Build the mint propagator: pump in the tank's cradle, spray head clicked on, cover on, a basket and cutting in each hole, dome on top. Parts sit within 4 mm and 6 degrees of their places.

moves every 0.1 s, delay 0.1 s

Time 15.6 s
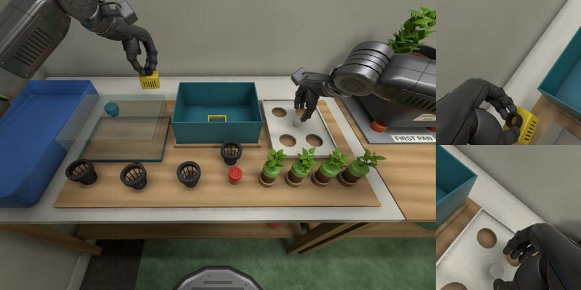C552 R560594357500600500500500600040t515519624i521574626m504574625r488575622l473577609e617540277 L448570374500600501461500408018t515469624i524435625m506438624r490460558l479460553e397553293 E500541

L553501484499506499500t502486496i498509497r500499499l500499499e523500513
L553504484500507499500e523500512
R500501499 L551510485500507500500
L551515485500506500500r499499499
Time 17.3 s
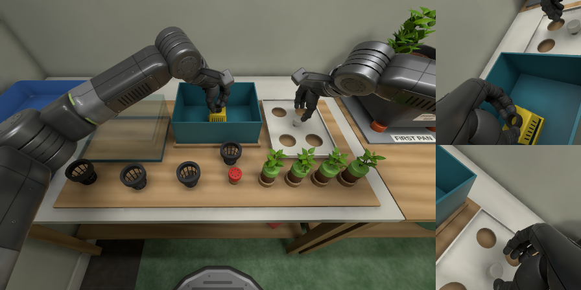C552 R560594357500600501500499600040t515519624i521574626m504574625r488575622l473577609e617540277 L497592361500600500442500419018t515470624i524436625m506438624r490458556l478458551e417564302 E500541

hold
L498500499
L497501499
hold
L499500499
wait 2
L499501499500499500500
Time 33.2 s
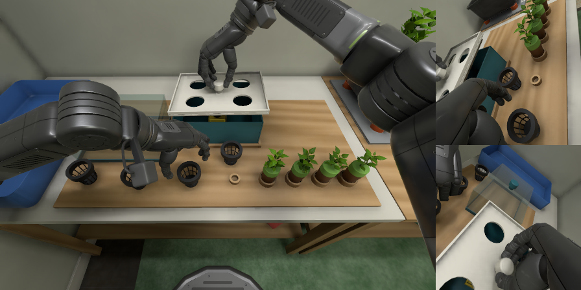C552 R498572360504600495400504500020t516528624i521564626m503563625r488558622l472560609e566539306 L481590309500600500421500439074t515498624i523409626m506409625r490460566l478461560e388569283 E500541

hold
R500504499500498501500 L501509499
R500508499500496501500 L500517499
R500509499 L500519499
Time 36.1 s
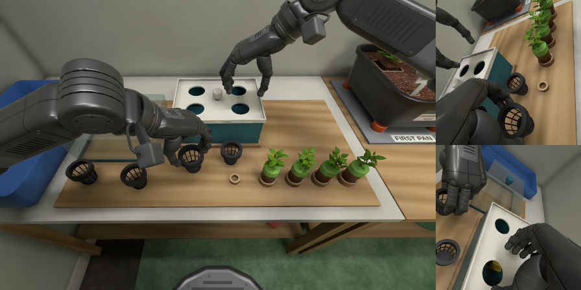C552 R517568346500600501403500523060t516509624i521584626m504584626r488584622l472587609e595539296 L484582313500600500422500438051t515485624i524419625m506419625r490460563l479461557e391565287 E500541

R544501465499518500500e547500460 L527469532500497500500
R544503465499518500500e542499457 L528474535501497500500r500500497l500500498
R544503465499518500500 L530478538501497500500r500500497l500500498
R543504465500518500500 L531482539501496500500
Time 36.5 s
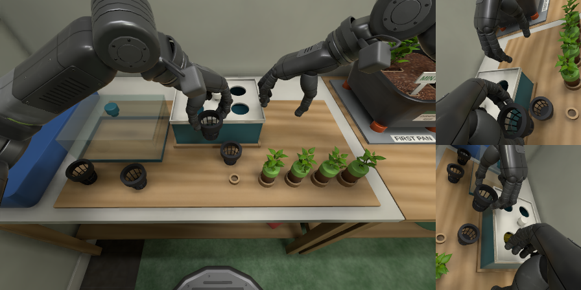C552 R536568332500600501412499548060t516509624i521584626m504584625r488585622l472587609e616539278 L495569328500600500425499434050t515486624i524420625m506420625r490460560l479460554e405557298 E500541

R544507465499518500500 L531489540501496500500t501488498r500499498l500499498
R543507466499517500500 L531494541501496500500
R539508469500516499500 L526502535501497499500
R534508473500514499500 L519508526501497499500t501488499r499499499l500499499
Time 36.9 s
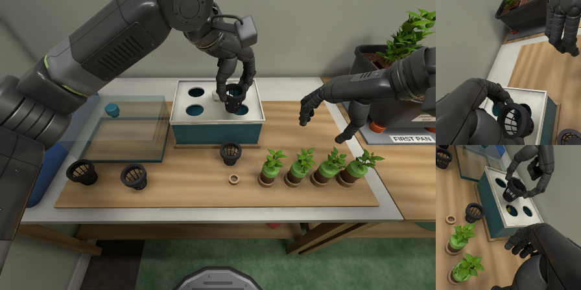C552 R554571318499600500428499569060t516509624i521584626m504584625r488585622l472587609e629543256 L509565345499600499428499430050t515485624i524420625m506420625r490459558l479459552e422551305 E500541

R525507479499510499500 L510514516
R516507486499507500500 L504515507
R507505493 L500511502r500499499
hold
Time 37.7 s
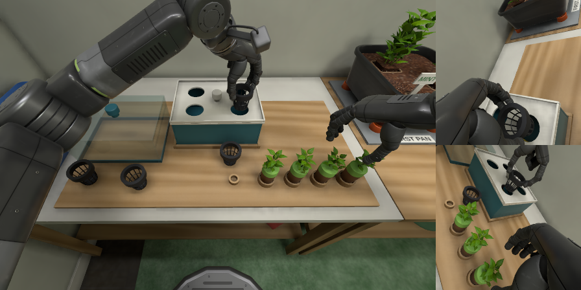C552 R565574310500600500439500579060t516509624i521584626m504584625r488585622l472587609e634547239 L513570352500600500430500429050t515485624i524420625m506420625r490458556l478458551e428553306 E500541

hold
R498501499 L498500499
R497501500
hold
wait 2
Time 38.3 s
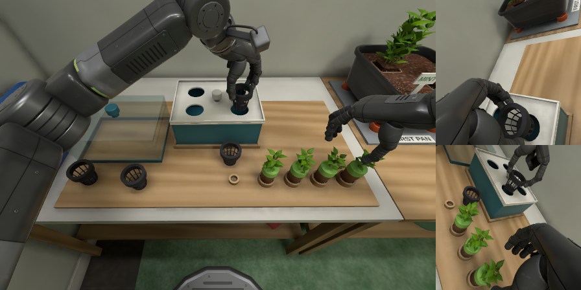C552 R564574310500600500439500579060t516509624i521584626m504584625r488585622l472587609e634547240 L513570352500600500430500429050t515485624i524420625m506420625r490458556l478458551e428553306 E500541

R499510498 L498508498
R499520498 L498516498
R500528499 L498522498
R500529500 L499521499
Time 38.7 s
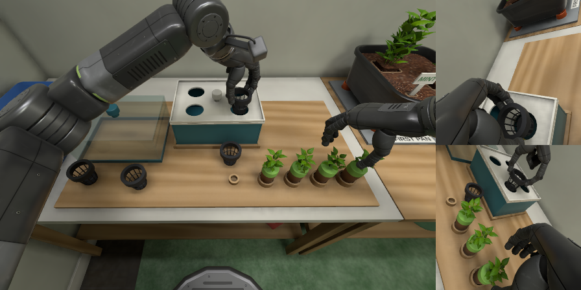C552 R564579310500600500439500579060t516509624i521584626m504584625r488585622l472587609e634547239 L512574351500600500430500429050t515485624i524420625m506420625r490458556l478458551e427555306 E500541

R499531499 L499520499
R499529499t499504500i500499500m500497500r500497500l500497500 L499516499t501491499i500504499m500504499
R499525499t499510500i500493500m500492500r500492500l500491500 L499510499t500497500i500501500m500501500
R499519499t500513500i500489500m500488500r500488500l500488500 L499505499t500501500i500499500m500499500e499497501
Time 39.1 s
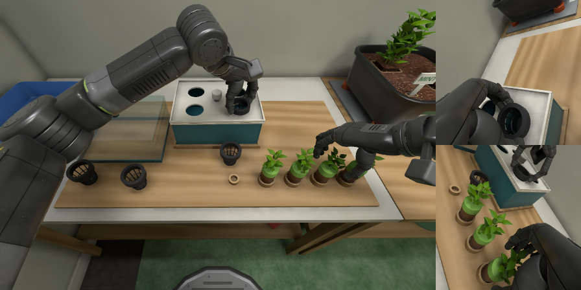C552 R564592310500600500439500579057t515511624i521584626m504583625r488583622l472585609e635549237 L512582351500600500430500429051t515486624i524420625m506420625r490458556l478458551e426560305 E500541

R499511499t500511500i500489500m500488500r500488500l500488500 Lt500501500i500499500m500499500
R499505499t500510500i500488500m500488500r500488500l500489500 L499499499t500502500i500498500m500498500
Rt500508500i500493500m500495500r500494500l500495500 L499490499t500502500i500498500m500497500
Rt500500499i500497499m500498499r500495500l500495500 L498479498t500503500i500497500m500497500
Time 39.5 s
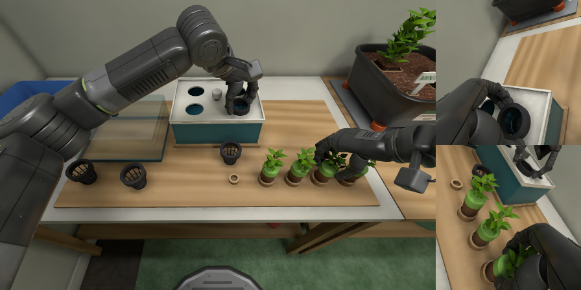C552 R564595310500600500439500579033t515522625i521570626m504570626r488568622l472569609e635550236 L512581351500600500430500429055t515488624i524418625m506418625r490458556l478458551e426559305 E500541

Rt500505499i500497499m500498499r500497500 L492472496501501500500t500508500i500493500m500492500r500501502l500501503
Rt501509498i500495499m500497499l500497500 L483472492502503501500t500509500i500492500m500492500r500502506
Rt501513497i500494499m500497499 L469477486504506502500l501502506
R499499499 L457483482505508502500
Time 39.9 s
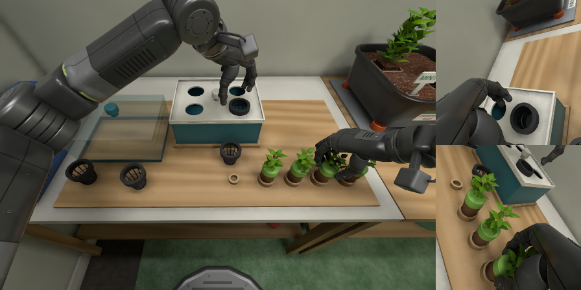C552 R564595310500600500439500579031t515523624i521569626m504570625r488564622l472566609e635550236 L508570349499600502428501431071t515496625i524410625m506410625r490459560l478459554e424554305 E500541

R499490499i499492498m500494498r500498500l500498500 L450491479505509503500r500500502l500500503
R498477499m500494499 L448497478505509503500r500500502l500500502
R498463500 L447502477505510503500r500500502l500500502e452503475
R496453503 L447505477505510503500r500500502
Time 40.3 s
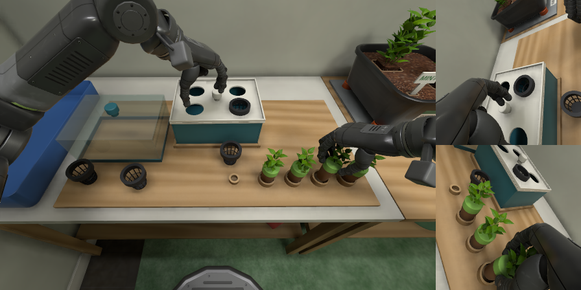C552 R564589310500600500439500579028t516525624i521568625m504568625r488562622l472564609e635549236 L487566341496599511419503441074t515498624i524409625m506409625r490460564l478460558e406554299 E500541

R489451508500501500500e495485525 L448507477505510503500r500500502
R481453513e492481536 L447510477505510503500
R474457519500502500500e487478544 L447511478505509503500
R469464523e481477548 L448514478505509503500
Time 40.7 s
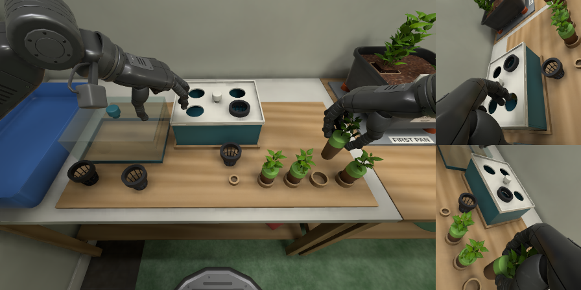C552 R560572314500600500439499580027t516526624i521568625m504568626r488562622l472564609e633545246 L468569333494598519412504453074t515498624i524409625m506409625r490460566l478461559e385558284 E500541

R464470527500503500500 L449512479505510503500
R461475529500503500500 L449514477505510503500
R460481530500503500500 L450516477505509503500
R459485531501503500500t499509499 L450517478505509503500
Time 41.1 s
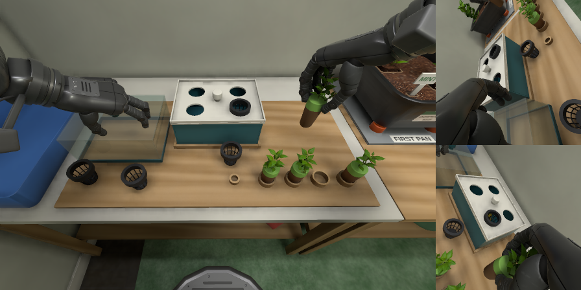C552 R544556327500600499443500582026t516526624i521567625m504567625r488562622l472564609e624535266 L443575323493596529405503467074t515498624i524409625m506409625r490460566l478461559e369559261 E500541

R458491532501503500500e463481538 L451518479505509503500
R458496533501503500500t499510498i500493499m501496499r500499500l500499500e461482535 L452520479505509503500
R459502532501503500500 L457521481505508502500
R461509531501503500500t500511498m500495499r500498500l500499500 L462522484504507502500
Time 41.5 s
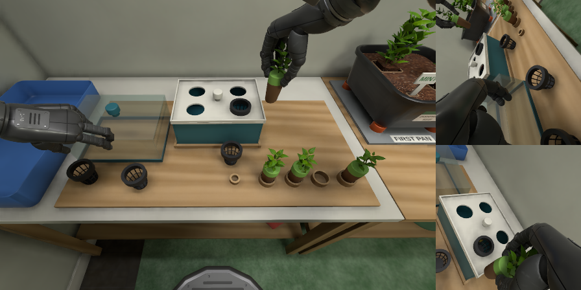C552 R526552341500600499446501584026t515526624i521567625m504567626r488562622l472563609e608528283 L423583314494593537402501480074t515498624i524409625m506409625r490460566l478461559e361552234 E500541

R469518525501503500500 L475521489503505502500
R478524519 L486517494502503501500
R489524510 L495509497
R497520503 L499503498
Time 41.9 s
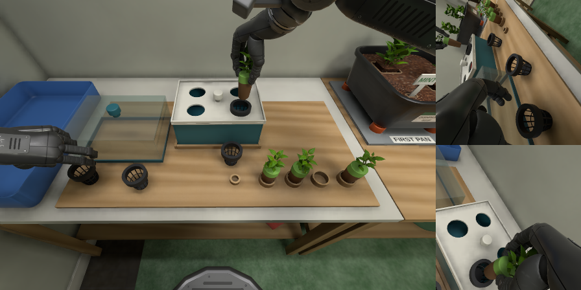C552 R513560351501600500449501586026t514526624i521566626m504567626r488560622l472563609e595528294 L413591311495591541401501486074t515498624i524409625m506409625r490460566l478461559e361543220 E500541

R501511499 L501500498500500501500
hold
hold
hold
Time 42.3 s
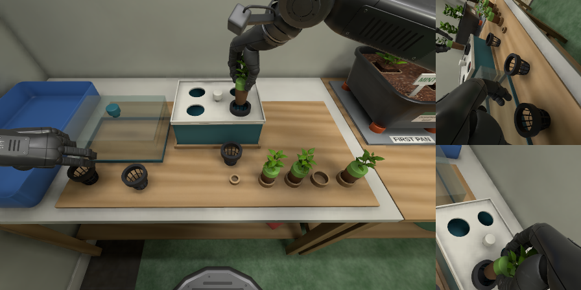C552 R512564351500600500449500586025t514526625i521566626m504567626r488560622l472563609e595531295 L413591311494591541401500486074t515498624i524409625m506409625r490460566l478461559e361543220 E500541

hold
R501501499
R502501499 L502500499
L503500499
R502500499 L503500500
R502500499
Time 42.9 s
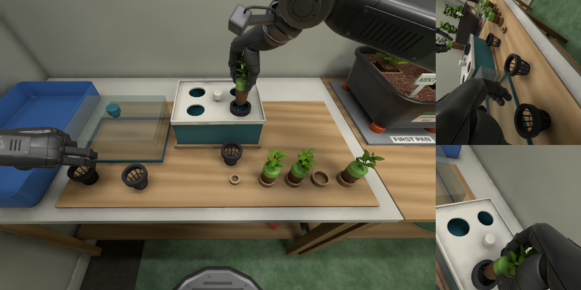C552 R513564351500600500449500586025t514526625i521566626m504567626r488560622l472563609e595531295 L413591311495591541401500486074t515498624i524409625m506409625r490460566l478461559e361543220 E500541

L501501499
hold
R501503499 L501504499
R501509498500501500500 L501511499
R501515498e503502499 L501517499
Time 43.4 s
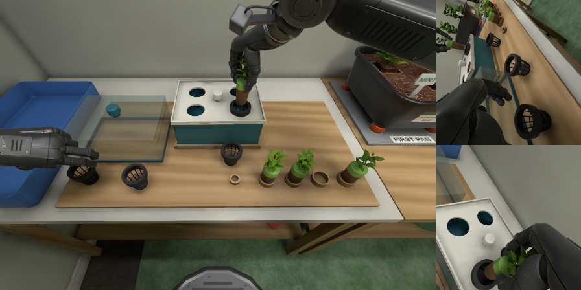C552 R513564351500600500449500586025t514526625i521566626m504567626r488560622l472563609e595531295 L414591311494591541401500486074t515498624i524409625m506409625r490460566l478461559e361543221 E500541

R501519499e502504500 L500518498
R501520499e503506500 L500515499t500496500i500504500m500505500
R501520499t501511497m500495498 L501508499t500495500i500505500
R501519499 Li500505500m500505500
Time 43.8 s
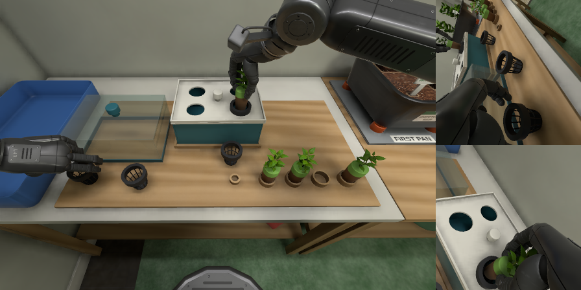C552 R513571351500600500450500587025t514526625i521566626m504567626r488560622l472563609e596533294 L413597310494591541401500486073t515497624i524410625m506410625r490460566l478461559e361543221 E500541

R501515499 Lt500496500i500505500m500505500
R501513498t501506499i500496499m500497499 Lt500496500i500505500m500505500
R501507499t500501500i500499500m500499500 L500501499t500496500i500505500m500505500
R501503499500500501500t500499500i500501500m500501500r500501500l500501500 Lt500496500i500505500m500505500
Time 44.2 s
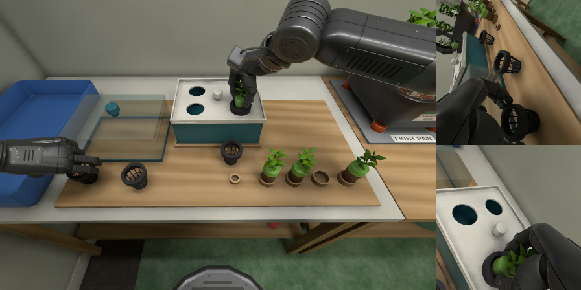C552 R513577351500600500450500587025t515526624i521566626m503567626r488560622l472563609e596536295 L414598310494591541401500486060t515492624i524417625m506417625r490460566l478461559e361543221 E500541

Rt500499500i500502500m500502500r500502500l500502500 Lt500496500i500505500m500505500
Rt500499500i500502500m500503500r500503500l500503500 L501496499t500496500i500505500m500505500
Rt500498500i500503500m500503500r500503500l500503500 L501486499t500499500i500501500m500501500
R501496499t500493500i500507500m500506500r500510500l500510500 L502472500t500494500i500501500m500501500
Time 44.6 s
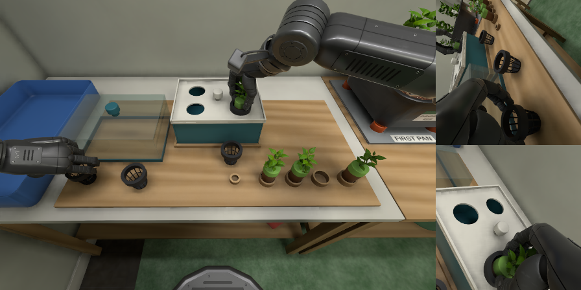C552 R513578351500600500450500586030t515524625i521569626m503569626r488562622l472564609e597537294 L413598310495591541401500486053t515489625i524422625m506422625r490460566l478461559e361543220 E500541

R501486499t500489500i500511500m500511500r500513500l501515500 L505459502t500489499i499503499m500503499r500500497l501500498
R500472499t500488500i500512500m501512500r500517500l500515500 L510451507500499500500t501487499i499505500m500505499
R501460500r500513500l501510500e494478498 L517451513500498500500t501489499r500500497l501500497
R501455498t500501499i500499499m500499499r500503500l500502500e495475496 L523454519500496500500t501488499i500508500m500507499r500500497
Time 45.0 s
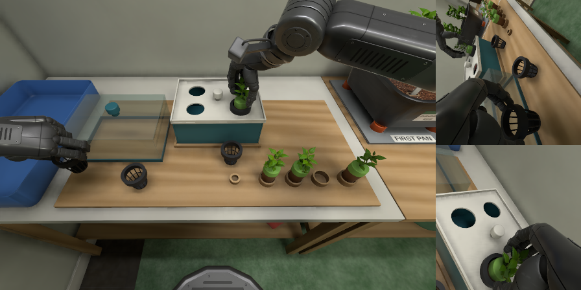C552 R513572351500600500450500587051t515514625i521580626m504580626r488576622l472579609e596534294 L415582312494591541401500486051t515488624i524421625m506421625r490460564l479461558e361544223 E500541

R503460493500499500500t500498500i500502500m500502500r500504500l500504500 L529459524500495500500i500508499l500500498e507526563
R507472485500497500500m500502500 L534465527500495500500r500500497l500500498e515518570
R513486474500495500500i500503500m500503500 L538470530500494500500e522509571
R517498463500493500500 L541474532500493500500i499506499r500499497l500499498
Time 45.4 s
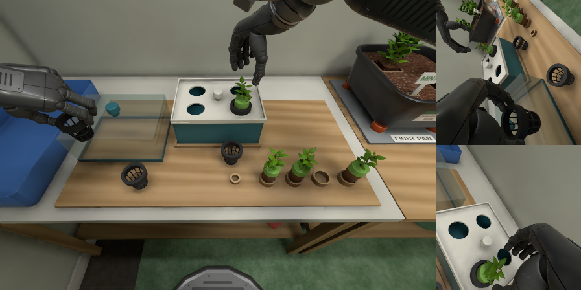C552 R514556348500600500448500586058t515510625i521583626m504583626r487583622l472586610e596526292 L426564322492591540402500480050t515488624i524423626m506422625r490460561l479460555e364554247 E500541

R519511455500492500500 L542479533500493500500
R520520452500492500500 L542482533501494500500r500499498l500499498
R520526452499491500500 L542486534501494501500
R519528454499491500500 L543490535501493501500
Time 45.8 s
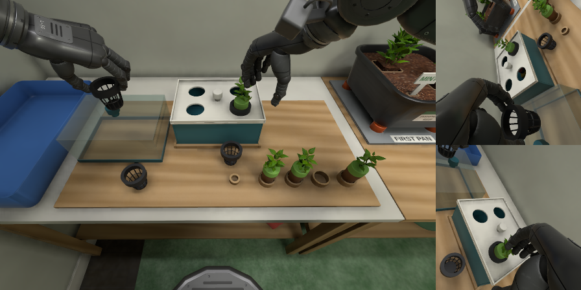C552 R520557333500600501440499580060t515509625i521584625m504584625r487584622l472587609e608530283 L441555334489592538404500471051t515488624i524422626m506422625r490459558l478459553e376554273 E500541

R517529459499493500500e527512473 L544494536501493500500r500499499l500499499
R514526466500494500500e521511476 L543499536501493500500
R509520476499496500500 L542504535501493500500
R505514485499497500500 L541510535501493499500r499499499
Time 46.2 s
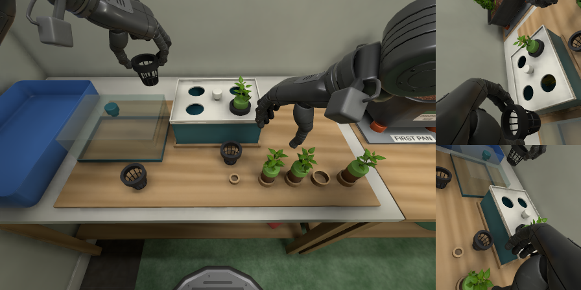C552 R528570313500600501431499572060t515509625i521584625m504584625r487584622l472587609e620536272 L461551352483591537408499460051t515488624i524422626m506422625r490458557l478458551e393550291 E500541

R502508493 L539519534501494499500
L535527531501495500500
L525534522501496500500e522508510
L515535514
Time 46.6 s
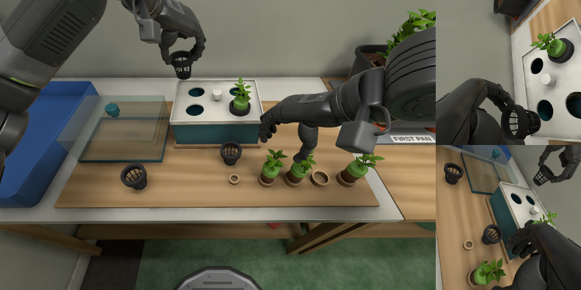C552 R530574310500600500429500570060t515509625i521584625m504584625r487584622l472587609e622539270 L476556365481591535412500453051t515488624i524422626m506422625r490457556l478458551e410550300 E500541

L506530506501499499500
L501521501
L499510499
hold
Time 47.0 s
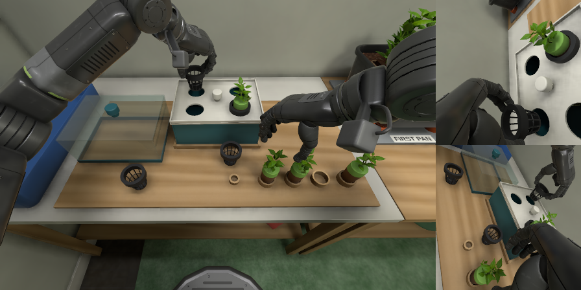C552 R530574310500600500429500570060t515509625i521584625m504584625r487584622l472587609e622539270 L483569370479591535414500450051t515488624i524422626m506422625r490457556l478458551e412555301 E500541

hold
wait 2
R498501499 L497501499
hold
hold
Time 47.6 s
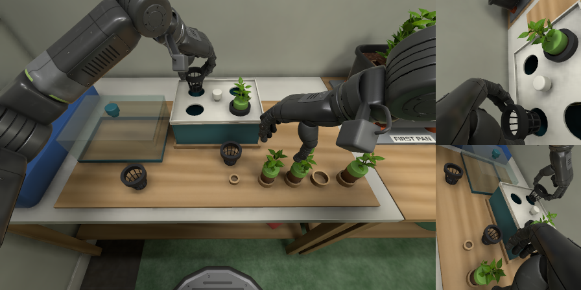C552 R530574310500600500429500570060t515509625i521584625m504584625r487584622l472587609e622539270 L482570370480591535414500450051t515488624i524422626m506422625r490457556l478458551e412556301 E500541

R499500500
hold
R499501499
R499507498 L499505499
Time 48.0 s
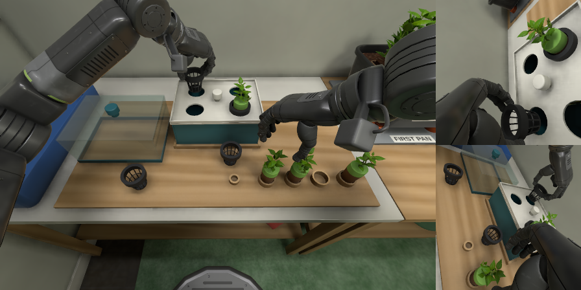C552 R529574310500600500429500570060t515509625i521584625m504584625r487584622l472587609e621539270 L482570370480591535413500450051t515488624i524422626m506422625r490457556l478458551e412556301 E500541

R499516498 L500513499
R499525499 L501519499
R500530499 L501522499
R500530499 L499521499
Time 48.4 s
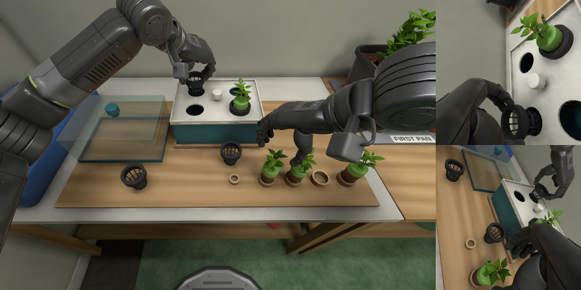C552 R529579310500600500429500570060t515509625i521584625m504584625r487584622l472587609e622541270 L482575370480591535413500450051t515488624i524422626m506422625r490457556l478458551e411558301 E500541

R500530499m500499500 L499519499
R499527499t500506500i500494500m500494500r500494500l500495500e501507500 L500512499500500500500t500494500i500503500m500503500
R499523499t500511500i500488500m500488500r500488500l500489500 L499507499t500501500i500499500m500499500
R499515499t500511500i500488500m500488500r500488499l500489500 L499505499
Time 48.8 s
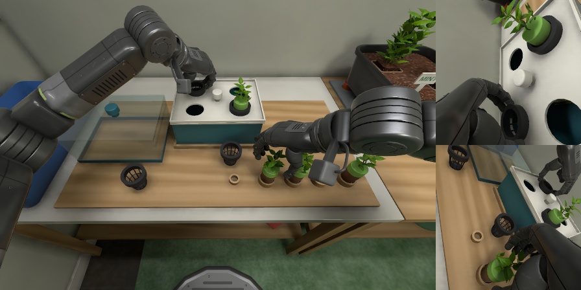C552 R529592310500600499429500570057t515510625i521583625m504582626r488583622l472585610e623546270 L482581370480591536413500450051t515488625i524423625m506422626r490457556l478458551e411562300 E500541

R499508500t500510500i500488500m500488500r500487499l500490500 Lt500501500i500498500m500498500
Rt500510500i500494500m500494500r500494500l500490500 L499498500t500501500i501497500m500498500
R500501500t500502500i500494500m500499500r500495500l501495500 L499487499
Rt500503499i500498499m500499499r500496500l501495500 L500476496t500505500i501491500m500492500r500501502l500501501
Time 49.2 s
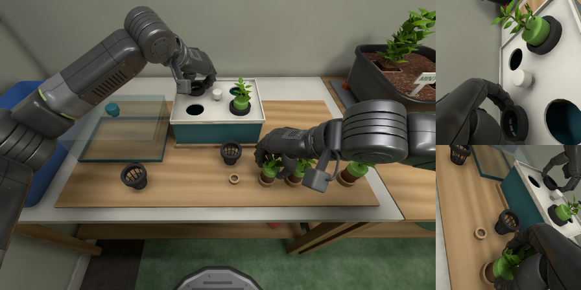C552 R529595310500600500429500570033t515521625i521569626m504569626r487568621l472571610e622548271 L482581371480591535413500450055t515491625i523421625m506420626r490457556l478458551e411562300 E500541

Rt501508498i500496499m500497499 L502471489t500509500i500489500m500489500r500501504l501502503
Rt501512497i500495498 L503476477500502500500t500506500l501502506e496484500
Rm500497499 L505484465500503500500r500501506l500500504
R499493499t501512498i499492499m500494499r500498500l500498500 L506495454500503500500l500500502
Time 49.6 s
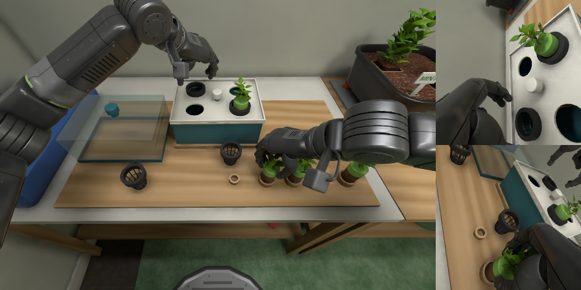C552 R529595310500600500429500570031t515523624i521569625m504569626r488564621l473566610e622548270 L483571366480591536413500451073t515498625i524410625m506410626r490459559l478460554e410556300 E500541

R499482499i499492499 L507504448500503500500r500501505l500500502
R498467501t500510498 L508512446499503500500r500500502
R495455504 L508516447499503500500r500500502
R491450509500501500500e488474512 L508520449499504500500l501500501
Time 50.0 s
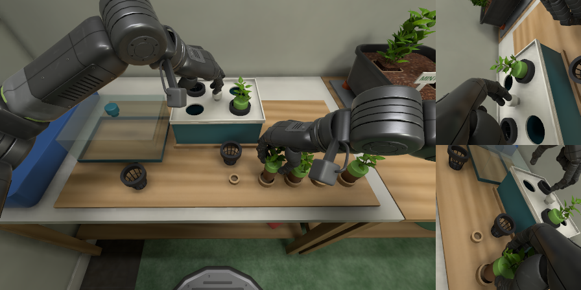C552 R529590310500600500429500570029t515524624i521568626m504568626r488562621l473564610e622545270 L486570348481591537411500454074t515498625i524409625m506409626r490460565l478460557e405558298 E500541

R485450516e482471518 L507523449499504500500
R480454523500502500500 L507525453500503500500
R476458528 L506525460500502500500l500501501e499509497
R473463532500502500500 L505524469499502500500e500508498
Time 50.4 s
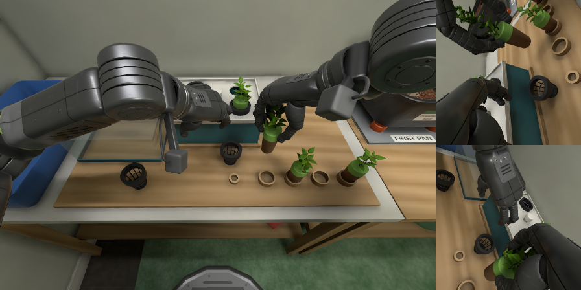C552 R524567317500600500430500572027t515525624i521567626m504567626r488562621l473564610e615534277 L490580324483591538409500459074t515498625i524409625m506409626r490460566l479460559e403563296 E500541

R471469535501502500500 L502519481
R469474538501503500500 L501513490
R468477540501503500500t500511498i500492498m501495498r500497500l500498500 L500505496
R466481541501503500500 L500502499
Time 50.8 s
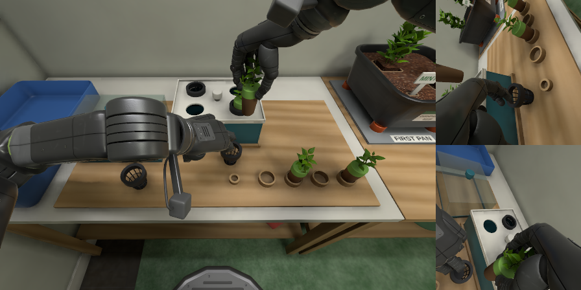C552 R512552332500600500433500574027t515525624i521566626m504567626r488562621l473564610e600526289 L492588315484591537408500461074t515498625i524409625m506409626r490460566l478461559e402567295 E500541

R466486542501503500500e452487520
R466493542501503500500e453492517
R465499543501503500500e449496516 L500500499
R467509542e449503515
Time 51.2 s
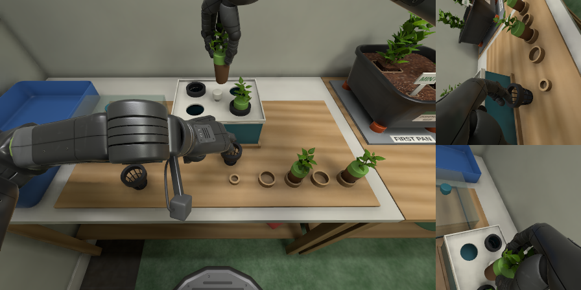C552 R499546348500600499435500576026t515525624i521566625m505566625r488559621l473562610e580521298 L492588315484591537408500461074t515498625i524409625m506409626r490460566l478461559e403568295 E500541

R469517540501502500500e451507512
R475527533501503500500
R483534522
R491534513
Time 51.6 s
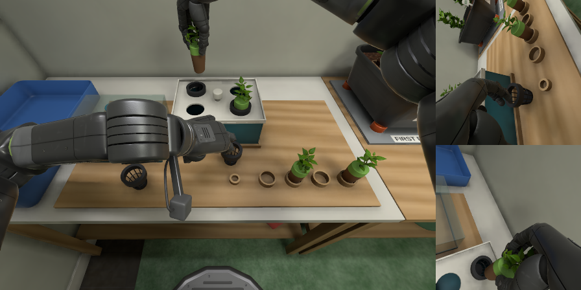C552 R484552367500600499438501579026t515525624i521565625m505566625r488559621l473562610e560524303 L492588315484591537408500461074t515498625i524409625m506409626r490460566l478461559e403567294 E500541

R497528505
R501517501
R502507499
hold
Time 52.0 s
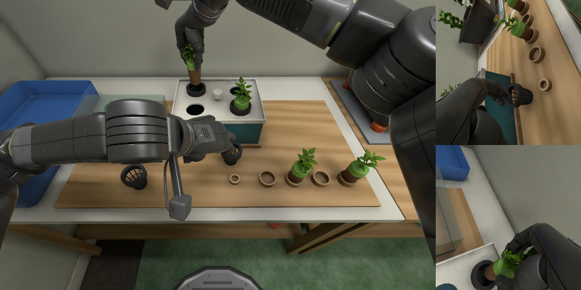C552 R481563370500600500439501579026t515525624i521565625m505566625r488559621l473562610e558530305 L492588315484591537408500461074t515498625i524409625m506409626r490460566l478461559e403567294 E500541

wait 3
L501501499
R502500498 L502501499
hold
hold
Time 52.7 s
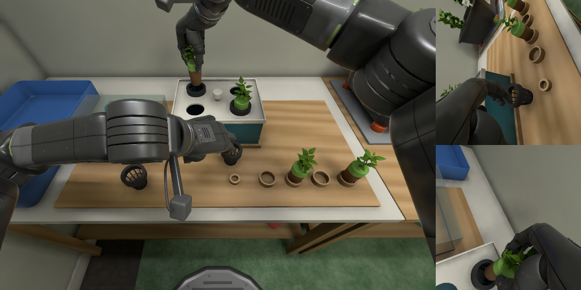C552 R481563370500600500439500579025t515525624i521565625m505566625r488559621l473562610e558530305 L492588315484591537408500461074t515498625i524409625m506409626r490460566l478461559e403567295 E500541

L501501500
hold
R500502499
R500507499
